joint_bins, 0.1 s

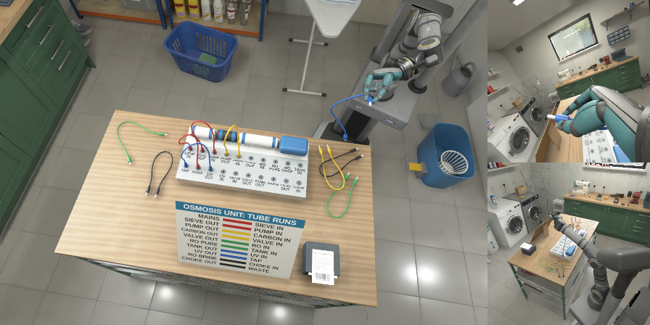R joints -4 6 3 68 -54 50 131, 600 -43 524, 93 10 -34, 11 -99 0, 3, tips 11 28 104, 13 49 106, 5 38 52. Torso joints 565. Base. Camera 1256 -81 1191, -40 -22 -89, -51 86 2

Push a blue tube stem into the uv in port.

128 128 128 128 128 128 128 0 128 128 128 128 128 128 128 128 128 128 127 107 137
